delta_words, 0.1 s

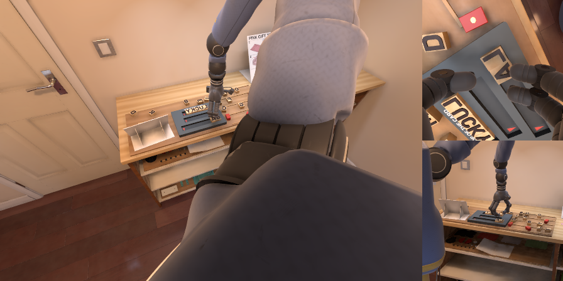R 25 632 711, 0 100 1, -24 1 -97, 38, tips 0 -31 159, 15 29 160, -15 29 160. Base. Head -59 51. Camera 708, 0 78 63, 100 0 0

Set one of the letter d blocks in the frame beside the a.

R right 8 away 13 cw 24 open 1t500501500i500500500m500500500 B500500500 E501500
